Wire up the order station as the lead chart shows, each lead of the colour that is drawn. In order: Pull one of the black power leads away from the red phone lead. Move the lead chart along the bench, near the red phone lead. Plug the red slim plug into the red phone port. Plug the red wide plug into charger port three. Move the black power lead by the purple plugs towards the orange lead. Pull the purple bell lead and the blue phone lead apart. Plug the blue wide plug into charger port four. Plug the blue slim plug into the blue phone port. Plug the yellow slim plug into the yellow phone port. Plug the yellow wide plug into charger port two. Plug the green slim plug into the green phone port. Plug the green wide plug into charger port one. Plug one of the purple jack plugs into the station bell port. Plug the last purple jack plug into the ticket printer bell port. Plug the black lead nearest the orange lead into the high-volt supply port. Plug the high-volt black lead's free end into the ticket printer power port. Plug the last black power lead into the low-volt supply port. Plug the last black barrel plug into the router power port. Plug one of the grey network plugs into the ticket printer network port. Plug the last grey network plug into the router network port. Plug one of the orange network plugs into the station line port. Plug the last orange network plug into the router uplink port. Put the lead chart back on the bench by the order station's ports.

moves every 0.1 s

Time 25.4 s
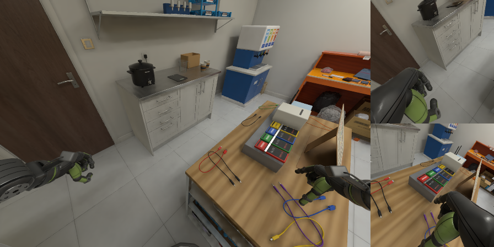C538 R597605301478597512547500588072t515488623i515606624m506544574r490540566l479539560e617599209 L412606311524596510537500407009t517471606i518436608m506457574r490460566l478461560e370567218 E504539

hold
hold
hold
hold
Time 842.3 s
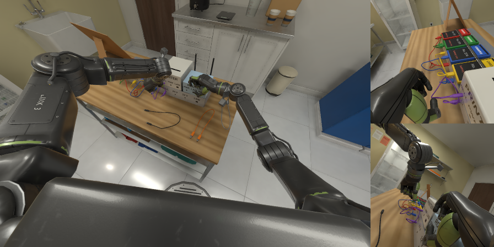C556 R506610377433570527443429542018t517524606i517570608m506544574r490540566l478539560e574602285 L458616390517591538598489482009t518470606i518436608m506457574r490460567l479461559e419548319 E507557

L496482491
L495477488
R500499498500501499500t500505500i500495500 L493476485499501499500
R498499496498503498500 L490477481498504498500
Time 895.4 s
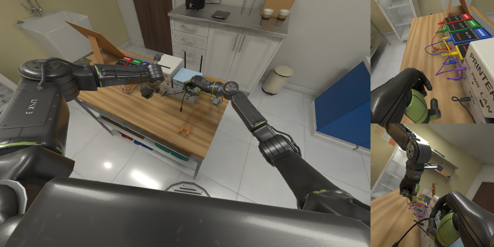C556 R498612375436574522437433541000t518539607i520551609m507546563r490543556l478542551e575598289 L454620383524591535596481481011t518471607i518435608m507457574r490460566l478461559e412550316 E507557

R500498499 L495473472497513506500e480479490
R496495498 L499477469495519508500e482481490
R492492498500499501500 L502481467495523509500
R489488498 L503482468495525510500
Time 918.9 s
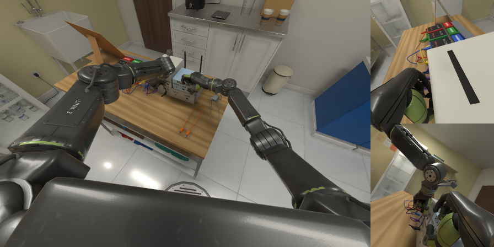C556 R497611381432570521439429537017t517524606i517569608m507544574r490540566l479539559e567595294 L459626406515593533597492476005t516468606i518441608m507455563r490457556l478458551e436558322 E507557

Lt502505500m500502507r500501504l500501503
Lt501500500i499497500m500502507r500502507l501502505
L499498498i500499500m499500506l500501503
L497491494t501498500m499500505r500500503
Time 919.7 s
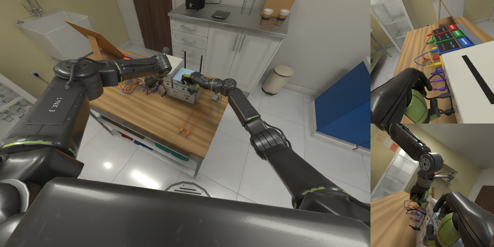C556 R497611381431570521439429536017t517524606i517569608m507544574r490540566l479539559e567595294 L456619398515593533597492477008t518470606i518436608m506457574r490459565l478460558e426553320 E507557

L490489477r500500501
L492490480
L494492484
L497496490e494496498
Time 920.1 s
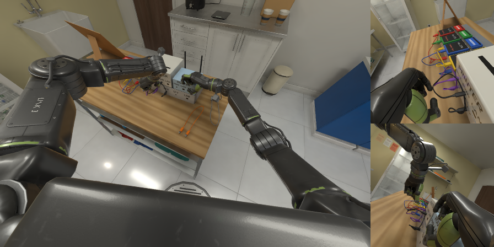C556 R497611381432570521439429537017t517524606i517569608m507544574r490540566l479539559e568595294 L452616391515593533597492477008t518470606i518437608m506457574r490460566l478460559e416550318 E507557

Le500498500
Re500497502
L501498499
hold
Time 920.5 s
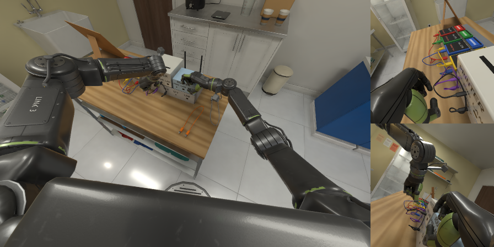C556 R497610381431570521439429536017t517524606i517569608m507544574r490540566l479539559e568594294 L452616391515593533597492477008t518470606i518437608m506457574r490460566l478460559e416549317 E507557

R501498498 L500498498
R504490495 L499492496
R508481491 L498485493
R511476487499501500500 L497482491
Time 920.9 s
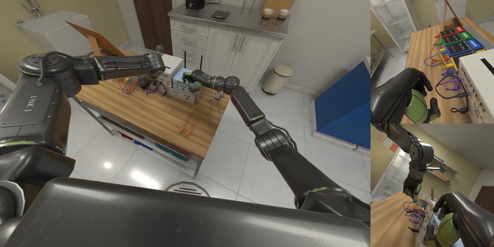C556 R499605379432570521439430537017t517524606i517569608m507544574r490540566l479539559e571595293 L451612389515593533597492476008t518470606i518437608m506457574r490460566l478460559e414547317 E507557

R515475484498501501500t501505500i501495500 L497481490t500501500i500499500
R523480479495501502500t501505499i501495499m500500499r500500499 L496481489499501499500
R530486475491502503500t500504500i500496500m500499500r499500500e535500482 L494481487499502499500
R536493471488504504500t500504498i501495498m500500499r500500499l500500499e539500476 L492483484498504498500
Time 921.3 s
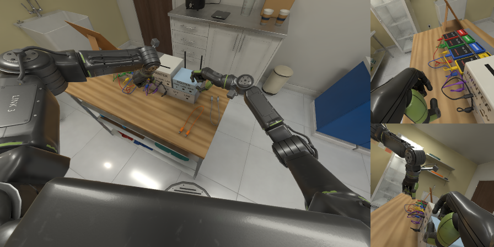C556 R509598370430570517443432546010t518529606i518565607m507543574r490540566l479539559e585595287 L449605384517593531596491474009t518470606i518436608m506457574r490460566l478460559e409544314 E507557

R540498468486505505500t501511496i502489495m500500497r500500497l500500498e540500471 L490486480497507496500
R541500467485506504500t500499500i500498500m500500501r501500500l501500500 L486490475496510494500
R540499467485507502500t500496502i499504503r500500501l500500501 L483494471495512494500
R540499467485509500500 L482496470495513494500e465499472
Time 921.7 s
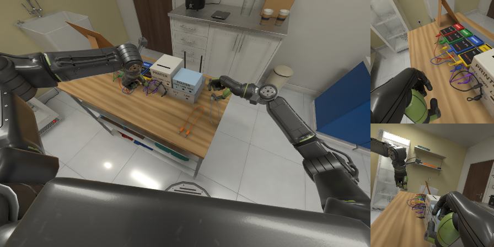C556 R527598356429570509452442566007t518530606i518562607m507543574r490540566l479539559e603594273 L443601373529593522590482461009t518470606i518436608m506457574r490460566l478460559e395542305 E507557

R540499468484510499500t500498501 L482498469496513493500e465499468
R540500468484511498500 L482499468497514494500
R540500467485512497500 L482499468498514495500
R540500467485514496500 L482498468500514496500
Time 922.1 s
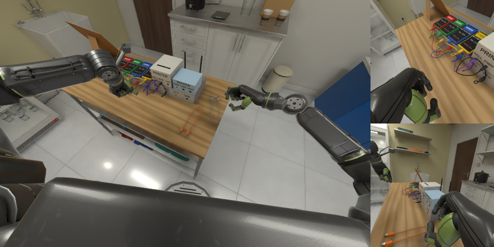C556 R545599342433574505464462585009t518530606i518564608m507543574r490540566l478539559e620583256 L436601359540591512578473444009t518470606i518436608m506457574r490460566l478460559e380543290 E507557

R540499467485515495500 L482498467502514498500
R539499467486516494500 L482498467503513500500
R539499467486518493500 L482499467504513501500
R538499467486519492500 L483499467505514502500
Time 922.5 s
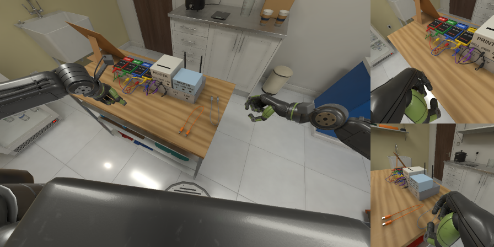C556 R563599328442581506486483598009t518530606i518564608m507543574r490540566l478539559e631562238 L428601345542591509565477428009t518470606i518436608m506457574r490460566l478460559e370546271 E507557

R539499466487520491500 L483498467505514503500
R539499466489521491500 L483498468505514505500
R538499467490522491500e495450466 L484498468505515506500
R538500467491523490500e490456468 L486498470505514507500e497510452
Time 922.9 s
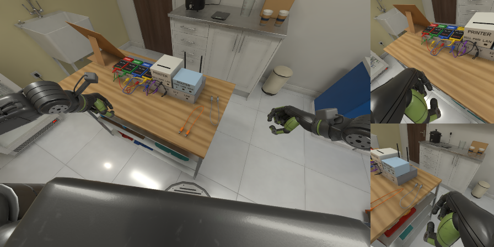C556 R581600314457590509518499598009t518530606i518564608m507543574r490540566l478539559e632539223 L421600331536593507549488414009t518470606i518436608m506457574r490460566l478460559e365549250 E507557

R538499467493523489500e487462469 L487498473505512507500
R535500470494521490500 L489498477504511507500
R530500475496518491500 L491499481503510506500
R523500481497514493500 L493500486502507505500
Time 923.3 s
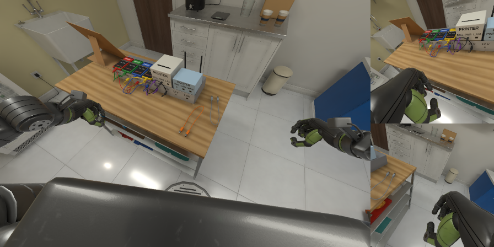C556 R596599303474596513546500589009t518530606i518564608m507543574r490540566l478539559e627525211 L416600322527596508536498407009t518470606i518436608m506457574r490460566l478460559e366552234 E507557

R516500488498510495500 L495499490502505504500
R508500495499505497500 L497499495
L499500499500501501500
R500500500
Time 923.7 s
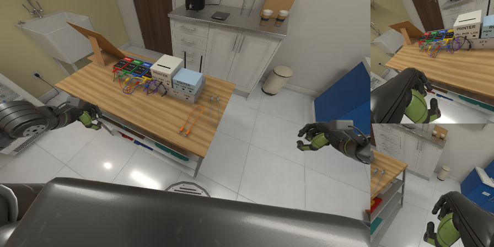C556 R599599300478596514552499585009t518530606i518564608m507543574r490540566l478539559e625523208 L415600320524597509532500405009t518470606i518436608m506457574r490460566l478460559e367552229 E507557

R500500501499500500500
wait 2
L500499500
hold
R499500500
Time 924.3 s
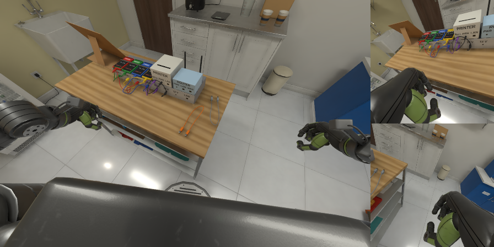C556 R599600300478597513552500585009t518530606i518564608m507543574r490540566l478539559e625523208 L415600320524597509532500405009t518470606i518436608m506457574r490460566l478460559e367552229 E507557

R499501501
hold
hold
hold
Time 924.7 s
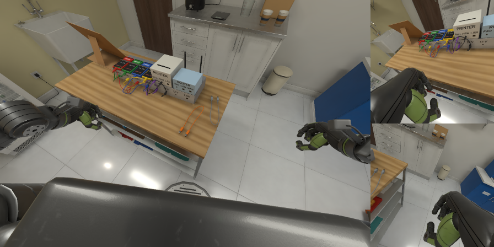C556 R599600300478597513552500585009t518530606i518564608m507543574r490540566l478539559e625524209 L415600320524597509532500405009t518470606i518436608m506457574r490460566l478460559e367552229 E507557

B500499502
B499495507
B498490515
B498485524
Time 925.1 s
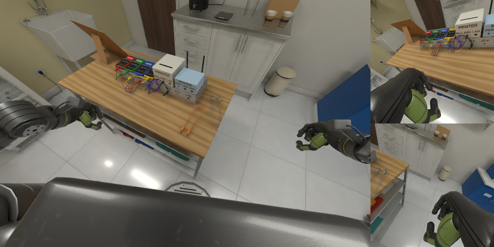C556 R599600300478597513552500585009t518530606i518564608m507543574r490540566l478539559e625524207 L415600320525597508532500405009t518470606i518436608m506457574r490460566l478460559e367552230 E507557

B498480532
B497475540
B497471547
B497467554
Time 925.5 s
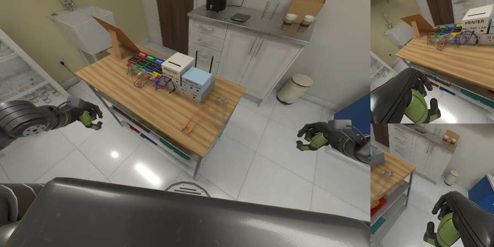C556 R599600300478597513552500585009t518530606i518564608m507543574r490540566l478539559e624524206 L415600320524597509532500405009t518470606i518436608m506457574r490460566l478460559e366552232 E507557

B496464559
B496460565
B496457570
B496455574
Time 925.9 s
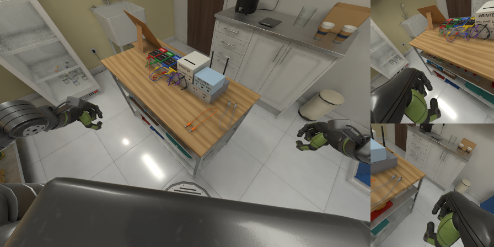C556 R599600300478597513552500585009t518530606i518564608m507543574r490540566l478539559e623524206 L415600320525597509532500405009t518470606i518436608m506457574r490460566l478460559e365552233 E507557

B496453577
B496451580
B496449582
B496449582
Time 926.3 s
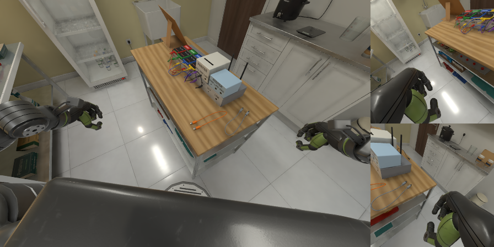C556 R599600300478597513552500585009t518530606i518564608m507543574r490540566l478539559e622524206 L415600320525597509532500405009t518470606i518436608m506457574r490460566l478460559e365552234 E507557

B496449582
B496450582
B496451580
B496453576
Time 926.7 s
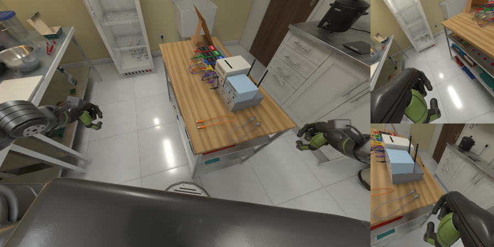C556 R599600300478597513552500585009t518530606i518564608m507543574r490540566l478539559e622524206 L415600320524597509532500405009t518470606i518436608m506457574r490460566l478460559e364552234 E507557

B496455573
B496457570
B496460565
B496464559
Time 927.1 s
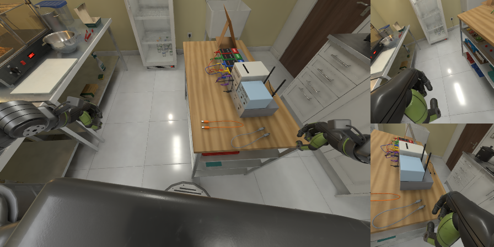C556 R599600300478597513552500585009t518530606i518564608m507543574r490540566l478539559e623524207 L414599320524597509532500405009t518470606i518436608m506457574r490460566l478460559e365552233 E507557

B497468552
B497472546
B497476539
B497481531
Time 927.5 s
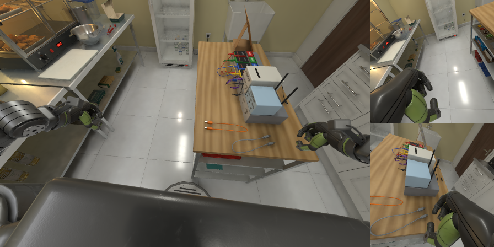C556 R599600300478597513552500585009t518530606i518564608m507543574r490540566l478539559e623524208 L414599320524597509532500405009t518470606i518436608m506457574r490460566l478460559e365552231 E507557

B498485523
B499491515
B500496507
B500497501
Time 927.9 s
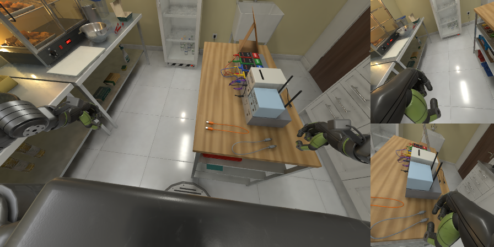C556 R598600300478597513552500585009t518530606i518564608m507543574r490540566l478539559e625524209 L414599320524597509532500405009t518470606i518436608m506457574r490460566l478460559e366552229 E507557

B500493499
B500487500
B500480500
B500474500
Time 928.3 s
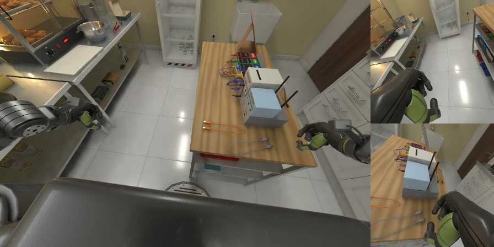C556 R599600300478597513552500585009t518530606i518564608m507543574r490540566l478539559e625524209 L415600320525597508532500405009t518470606i518436608m506457574r490460566l478460559e367552229 E507557

B500468500
B500463500
B500458500
B500454500
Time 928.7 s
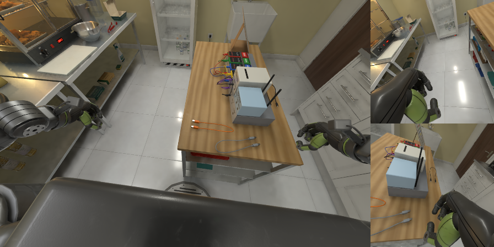C556 R599600300478597513552500585009t518530606i518564608m507543574r490540566l478539559e623524209 L415600320525597509532500405009t518470606i518436608m506457574r490460566l478460559e365552229 E507557

B500449500
B500446499
B500442499
B500440500
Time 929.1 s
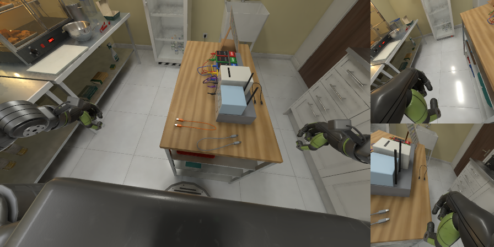C556 R599600300478597513552500585009t518530606i518564608m507543574r490540566l478539559e622524209 L415600320524597509532500405009t518470606i518436608m506457574r490460566l478460559e364552229 E507557

B500437500
B500435500
B500433500
B500433500
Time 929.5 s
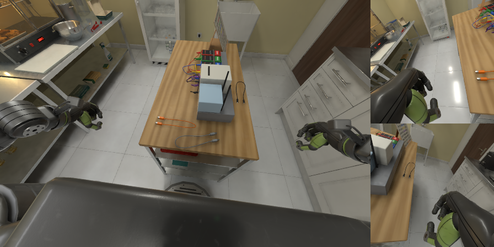C556 R599600300478597513552500585009t518530606i518564608m507543574r490540566l478539559e622524209 L415600320524597509532500405009t518470606i518436608m506457574r490460566l478460559e363552229 E507557

B500434499
B500434499
B500436500
B500437500
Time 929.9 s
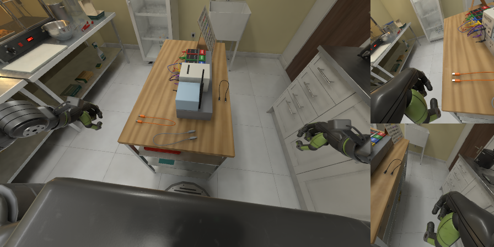C556 R599600300478597513552500585009t518530606i518564608m507543574r490540566l478539559e622524209 L415600320524597509532500405009t518470606i518436608m506457574r490460566l478460559e363552229 E507557

B500440500
B500442500
B500446500
B500450499
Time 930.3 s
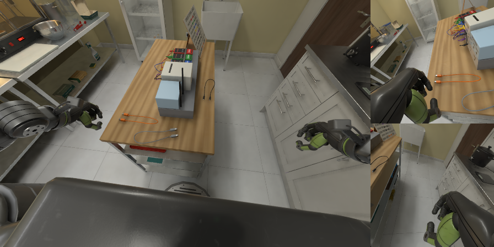C556 R598600300478597513552500585009t518530606i518564608m507543574r490540566l478539559e622524209 L414599320524597509532500405009t518470606i518436608m506457574r490460566l478460559e363552229 E507557

B500454499
B500458500
B500463500
B500469500
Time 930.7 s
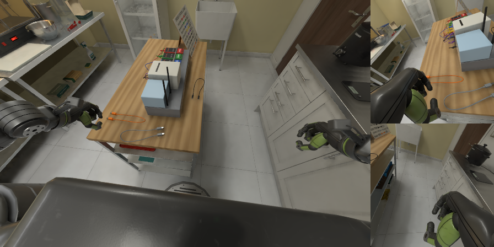C556 R598600300478597513552500585009t518530606i518564608m507543574r490540566l478539559e623524209 L414599320524597509532500405009t518470606i518436608m506457574r490460566l478460559e364552229 E507557

B500475500
B500481500
B500487500
B500492500
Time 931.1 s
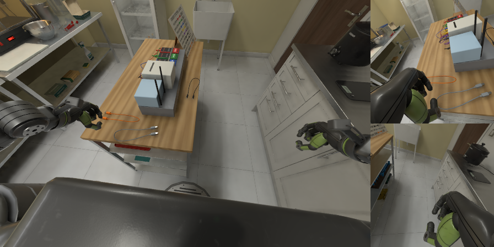C556 R598600300478597513552500585009t518530606i518564608m507543574r490540566l478539559e624524209 L414599320524597509532500405009t518470606i518436608m506457574r490460566l478460559e366552229 E507557

B500495503
B502489511
B506478523
B509465534
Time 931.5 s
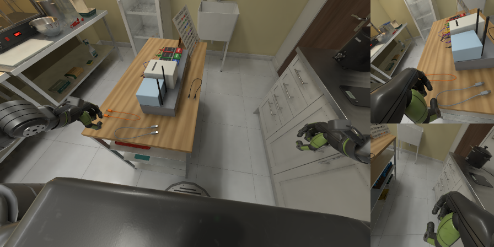C556 R600599300479597514552499585009t518529606i518564608m507543574r490540566l478539559e626524207 L416600320525596509532500405009t518470606i518436608m506457574r490460566l478460559e368552231 E507557

B512455544
B514449551
B516446555
B516445555
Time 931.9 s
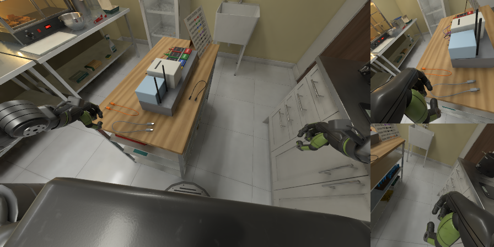C556 R599600300478597513552500585009t518529606i518564608m507543574r490540566l478539559e621524206 L415599320524597509532501405009t518470606i518436608m506457574r490460566l478460559e363552232 E507557

B515449552
B513455546
B510464537
B507474526
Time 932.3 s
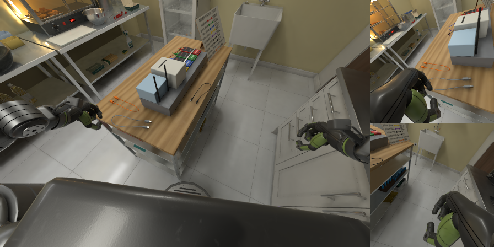C556 R598600300477597513552500585009t518529606i518564608m507543574r490540566l478539559e622524207 L414599320524597509532500405009t518470606i518436608m506457574r490460566l478460559e364552230 E507557

B503487513
B503493507
B507488512
B514477525
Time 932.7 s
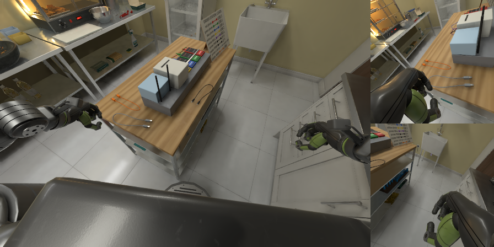C556 R599599301479597514552499585009t518529606i518564608m507543574r490540566l478539559e627524208 L415600320525596509533500405009t518470606i518436608m506457574r490460566l478460559e368552230 E507557

B522466537
B528457546
B531451551
B533448555
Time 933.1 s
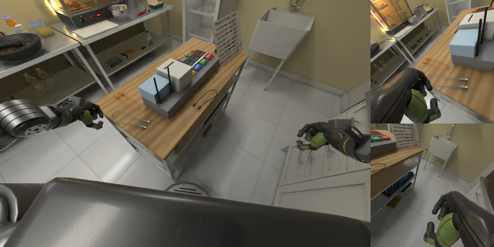C556 R599600301477597513552500585009t518529606i518564608m507543574r490540566l478539559e621524205 L415599320524597509532500405009t518470606i518436608m506457574r490460566l478460559e363552232 E507557

B534449555
B532453552
B527459545
B521467536
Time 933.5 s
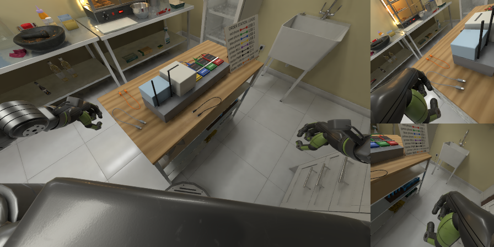C556 R598600300478597513552500585009t518529606i518564608m507543574r490540566l478539559e622524205 L414599320524597508532500405009t518470606i518436608m506457574r490460566l478460559e364552229 E507557

B515478525
B507489512
hold
hold
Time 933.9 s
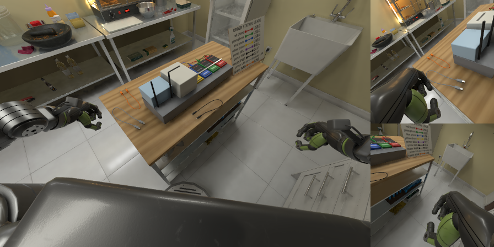C556 R598600300478597513552500586009t518529606i518564608m507543574r490540566l478539559e625524208 L414600320524597508532500405009t518470606i518436608m506457574r490460566l478460559e366552228 E507557

hold
hold
hold
hold
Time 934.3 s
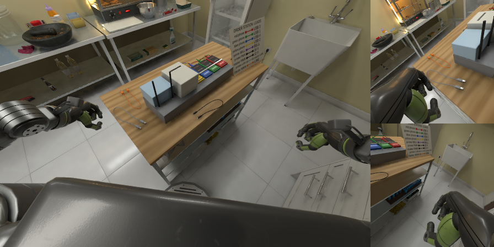C556 R599600300478597513552500585009t518529606i518564608m507543574r490540566l478539559e625524209 L415600320524597509532500405009t518470606i518436608m506457574r490460566l478460559e367552229 E507557

hold
hold
hold
R493503508501499500500
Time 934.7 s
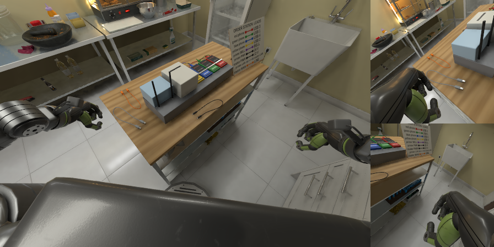C556 R599600301478597513552500585009t518529606i518564608m507543574r490540566l478539559e625524209 L415600320524597509532500405009t518470606i518436608m506457574r490460566l478460559e367552229 E507557

R487507518502497499500
R481511529503495498500
R476514536503494498500
R471515540503493499500
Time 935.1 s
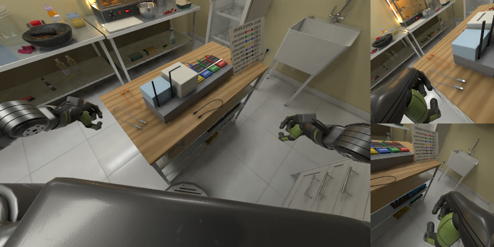C556 R589605314479596516545495589009t518529606i518564608m507543574r490540566l478539559e632539221 L415600320524597509532500405009t518470606i518436608m506457574r490460566l478460559e367552229 E507557

R470515541504492499500
R469516541503492498500
R469516541502493498500
R469515542502492498500
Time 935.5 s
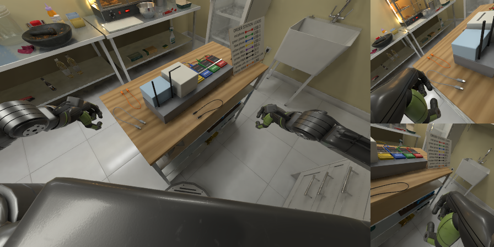C556 R575613332479596516533491594009t518529606i518564608m507543574r490540566l478539559e631564242 L415600320524597509532500405009t518470606i518436608m506457574r490460566l478460559e367552229 E507557

R470516542501491499500
R470516541500491499500e479530543
R469516541500491499500e476523543
R470515542500490499500
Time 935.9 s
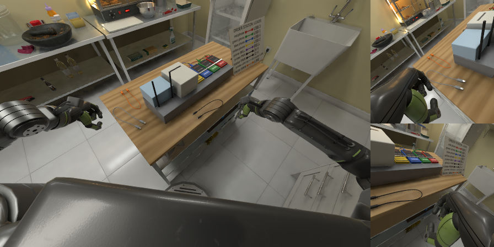C556 R562620350478597513519491598009t518529606i518564608m507543574r490540566l478539559e621578261 L415600320524597509532500405009t518470606i518436608m506457574r490460566l478460559e367552228 E507557

R470515541499489499500
R470516541499488498500
R470515542498487498500
R470515542498487499500
